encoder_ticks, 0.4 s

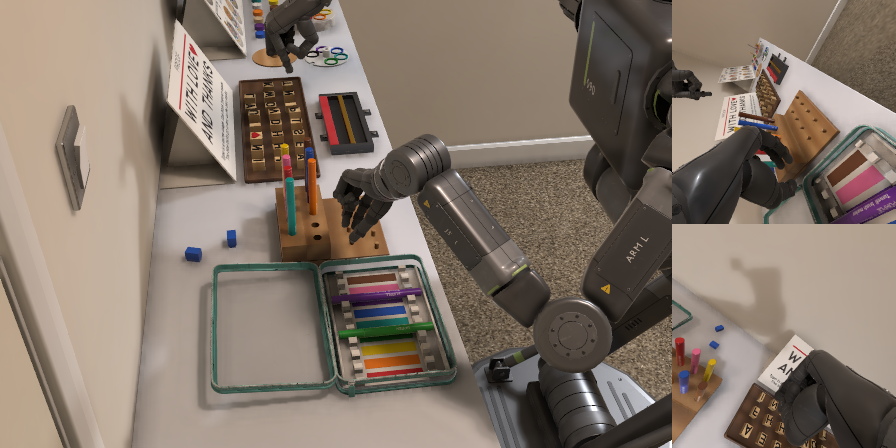R joints 122 50 -118 98 -100 56 -130, 563 -253 252, 0 0 -100, 100 5 0, 0, tips 21 44 80, 18 47 124, 6 44 75, -10 40 67, -22 39 60. L joints 40 26 -39 112 51 -76 -42, 474 48 104, 44 3 -90, -6 100 0, 20, tips 15 -29 125, 24 -64 126, 6 -65 125, -10 -41 65, -21 -39 59. Torso joints 278. Base. Camera 573 1014 851, -6 -79 -61, -100 8 -1
3441,2618,706,3168,912,2688,567,0,21,44,80,18,47,124,6,44,75,-10,40,67,-22,39,60,2506,2339,1602,3319,2626,1184,1566,20,15,-29,125,24,-64,126,6,-65,125,-10,-41,65,-21,-39,59,278,0,0,2048

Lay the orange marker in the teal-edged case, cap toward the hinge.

3441,2617,706,3167,912,2688,567,0,21,45,80,17,48,124,6,44,74,-10,40,67,-22,39,60,2426,2276,1500,3418,2239,1332,1561,20,15,-30,125,24,-65,126,6,-65,125,-10,-41,66,-21,-39,59,278,0,0,2048
